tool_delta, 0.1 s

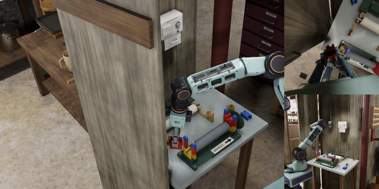R 50 1147 1024, -9 100 2, 20 0 98, 29. Base. Camera 2114, -5 65 75, 100 8 0

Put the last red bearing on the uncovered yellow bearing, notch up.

R482525477496501533471 B500500500
